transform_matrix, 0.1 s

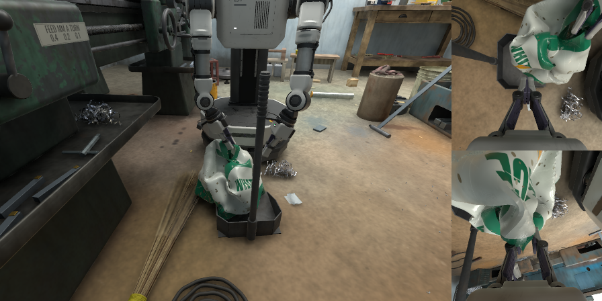R 493 -59 277, -6 47 -88, -95 25 20, 17. L 586 81 300, 8 -41 -91, -98 -18 0, 0. Camera 1303 -1 733, -85 -8 -52, -10 100 0
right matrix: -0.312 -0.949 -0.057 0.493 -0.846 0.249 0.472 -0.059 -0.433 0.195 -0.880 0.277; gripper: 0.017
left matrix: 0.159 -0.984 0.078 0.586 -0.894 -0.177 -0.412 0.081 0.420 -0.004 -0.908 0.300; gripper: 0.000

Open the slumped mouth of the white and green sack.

right matrix: -0.329 -0.943 -0.045 0.507 -0.850 0.275 0.449 -0.077 -0.411 0.186 -0.892 0.292; gripper: 0.008
left matrix: 0.159 -0.984 0.078 0.586 -0.894 -0.177 -0.412 0.081 0.419 -0.004 -0.908 0.300
